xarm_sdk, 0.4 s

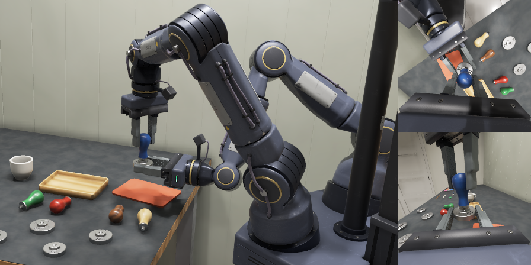R 448 253 113, 83 56 0, 56 -83 0, 50. L 447 253 180, 0 0 -100, 4 100 0, 35. Camera -639 1106 684, 68 -66 -33, -68 -73 7
right.set_servo_cartesian([448.0, 252.7, 113.3, 122.3, -89.7, 91.9])
right.set_gripper_position(389)
left.set_servo_cartesian([446.8, 252.7, 179.6, -179.7, 0.0, 177.5])
left.set_gripper_position(268)

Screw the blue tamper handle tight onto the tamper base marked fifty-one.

right.set_servo_cartesian([447.9, 252.4, 113.9, 46.3, -89.8, 168.0])
right.set_gripper_position(325)
left.set_servo_cartesian([446.6, 252.9, 179.2, -179.7, -0.2, 225.3])
left.set_gripper_position(384)
